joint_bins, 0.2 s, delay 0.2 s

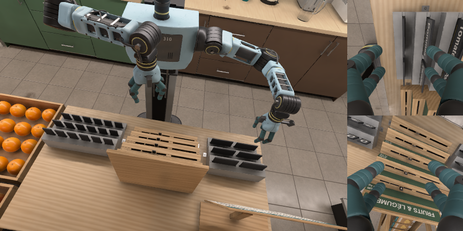R joints 129 16 -99 89 127 -93 -37, 408 -4 1227, 0 0 -100, -32 95 0, 61, tips 19 -37 131, 19 40 131, -19 40 131, -19 -40 131. L joints -17 76 25 102 -102 100 1, 382 505 1013, 0 0 -100, 100 -7 0, 61, tips 19 37 131, 19 -40 132, -19 -40 132, -19 40 132. Torso joints 762. Base. Camera 858 76 1754, -58 3 -82, -8 99 9

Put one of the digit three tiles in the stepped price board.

119 146 125 148 115 134 102 58 128 134 128 128 122 128 128 122 128 128 134 128 126 126 125 127 126 124 127 58 128 122 128 128 134 128 128 134 128 128 122 128 128 128 128 128
